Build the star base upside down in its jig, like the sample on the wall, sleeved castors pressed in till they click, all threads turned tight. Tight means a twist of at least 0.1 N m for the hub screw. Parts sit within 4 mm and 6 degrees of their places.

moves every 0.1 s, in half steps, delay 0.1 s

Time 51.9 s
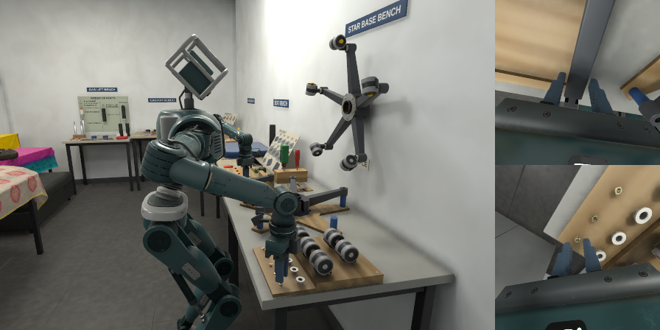C513 R521618422501600501548499588020e452535409 L496609618501600500520500402041e450537675

L500518500
hold
L500500500
L500498500
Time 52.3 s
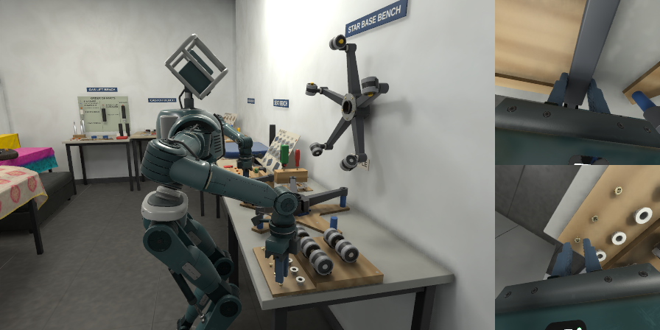C513 R521618422501600501548499588020e452535409 L496612618500600500520500402033e452537675

L500490500
L500474500
L504448501
L506426499500496500500
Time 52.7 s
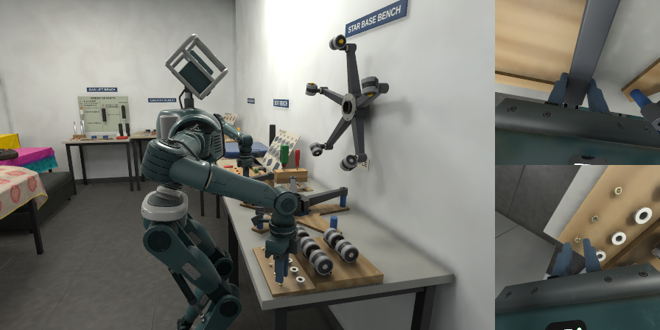C513 R521618422501600501548499588020e452535409 L495609618500600500520500402033e451537675

L514410492500486498500
L522410481500470500500
L530436467500446500500e553466485
L539468452500424500500
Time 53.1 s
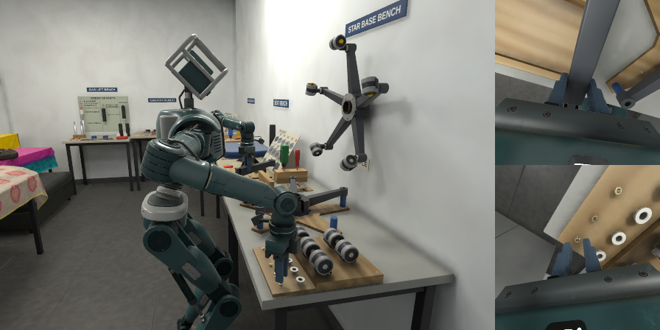C513 R521618422501600501548499588020e452535409 L499591616500600500535500406033e452532675

L540490446498412500500
L540498444498410500500
L540502446498410500500
L540502446500412500500e570486461
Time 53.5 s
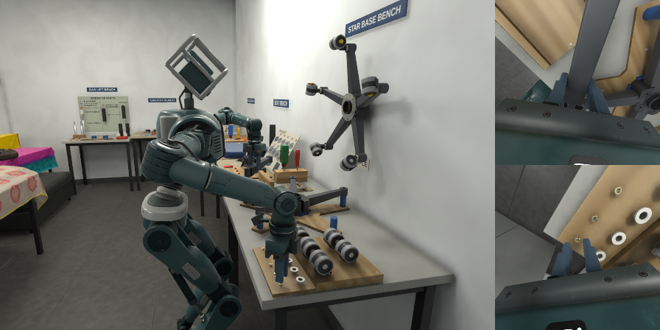C513 R521618422501600501548499588020e452535409 L508589603500600500588501452033e472527668

L540500446500412498500e566484457
L540500446500412498500e563486454
L540502446498410500500e557492455
L540502446498410500500e553492454
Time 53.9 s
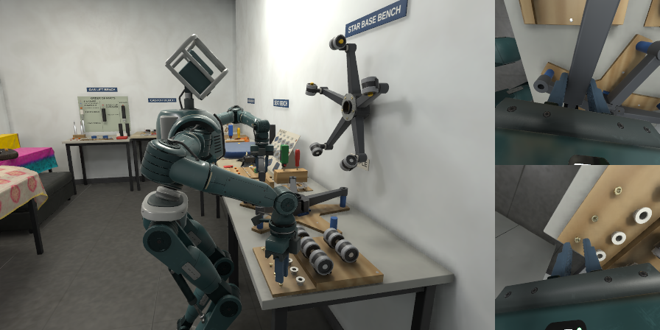C513 R521618422501600501548499588020e452535409 L516589593500600501600500507033e482525661

L540500446500412500500
L540500446500412500500
L540500448500410500500
L540500448500410500500
